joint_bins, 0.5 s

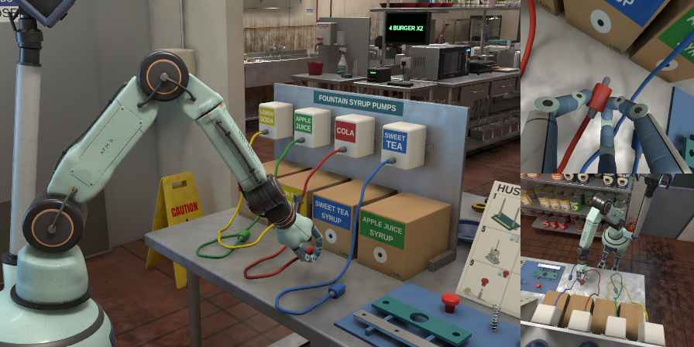R joints 13 25 115 104 19 -35, 563 -64 63, 61 15 -78, 23 -97 -1, 13, tips 0 -33 146, 5 2 146, -5 2 147. Torso joints 249. Camera -120 -1171 655, 42 86 -28, 90 -44 -1

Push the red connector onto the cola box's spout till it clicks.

79 102 144 106 94 182 62 128 128 128 128 128 128 128 128 128 128
